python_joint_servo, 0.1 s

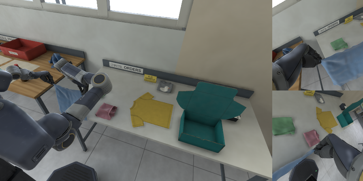R joints 8 109 -89 84 90 -109 130, 464 -24 246, -11 18 -98, 52 -83 -21, 0, tips 15 43 125, 21 51 126, 4 47 126, -12 47 121, -28 49 110. L joints 83 80 -72 122 72 -63 42, 462 249 245, 20 -27 -94, -98 0 -20, 0, tips 15 -42 125, 22 -52 126, 4 -50 125, -12 -47 122, -28 -49 109. Torso joints 547. Base. Camera -120 -608 923, 72 23 -66, 33 -94 4
right.servo_j([0.147, 1.907, -1.561, 1.460, 1.577, -1.909, 2.271])
right.gripper.move(0.000)
right.move_thumb(0.015, 0.043, 0.125)
right.move_index(0.021, 0.051, 0.126)
right.move_middle(0.004, 0.047, 0.126)
right.move_ring(-0.012, 0.047, 0.121)
right.move_little(-0.028, 0.049, 0.110)
left.servo_j([1.443, 1.389, -1.251, 2.127, 1.251, -1.107, 0.741])
left.gripper.move(0.000)
left.move_thumb(0.015, -0.042, 0.125)
left.move_index(0.022, -0.052, 0.126)
left.move_middle(0.004, -0.050, 0.125)
left.move_ring(-0.012, -0.047, 0.122)
left.move_little(-0.028, -0.049, 0.109)
torso.move(0.547)
base.move(0.000, 0.000, 0.000)

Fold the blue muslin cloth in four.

right.servo_j([0.138, 1.896, -1.572, 1.406, 1.549, -1.897, 2.225])
right.move_thumb(0.016, 0.052, 0.122)
right.move_index(0.020, 0.044, 0.124)
right.move_middle(0.005, 0.044, 0.124)
right.move_ring(-0.013, 0.047, 0.122)
right.move_little(-0.028, 0.050, 0.109)
left.servo_j([1.400, 1.383, -1.261, 2.082, 1.223, -1.093, 0.737])
left.gripper.move(0.001)
left.move_thumb(0.016, -0.054, 0.121)
left.move_index(0.021, -0.043, 0.123)
left.move_middle(0.004, -0.048, 0.125)
left.move_ring(-0.013, -0.048, 0.122)
